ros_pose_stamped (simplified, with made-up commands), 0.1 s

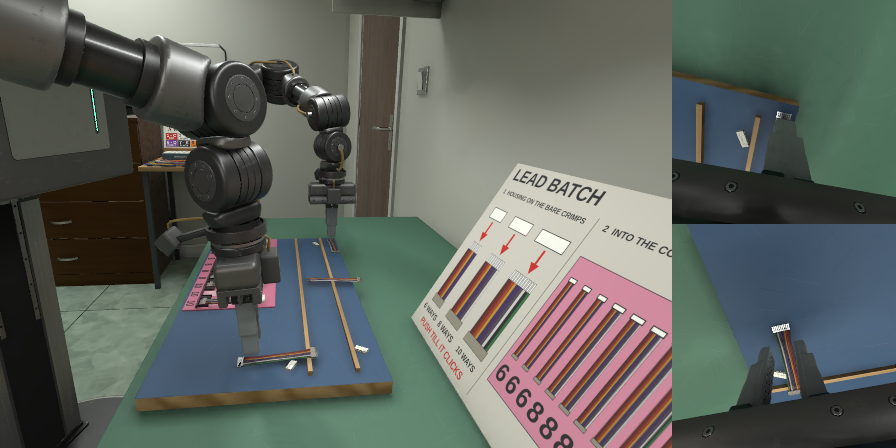R 571 -220 58, 8 3 -100, -32 95 0, 23. L 577 290 45, 2 -3 -100, 95 32 1, 0. Camera 750 -638 339, -16 95 -28, 98 18 2
right_pose: {position: {x: 0.5714, y: -0.2200, z: 0.0577}, orientation: {x: -0.161, y: 0.986, z: 0.007, w: 0.040}}
right_gripper: {position: 0.0231}
left_pose: {position: {x: 0.5771, y: 0.2900, z: 0.0453}, orientation: {x: 0.582, y: 0.813, z: -0.008, w: 0.016}}
left_gripper: {position: 0.0000}

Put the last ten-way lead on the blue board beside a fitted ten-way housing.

right_pose: {position: {x: 0.5718, y: -0.2200, z: 0.0577}, orientation: {x: -0.154, y: 0.987, z: 0.006, w: 0.040}}
left_pose: {position: {x: 0.5771, y: 0.2901, z: 0.0453}, orientation: {x: 0.582, y: 0.813, z: -0.008, w: 0.016}}
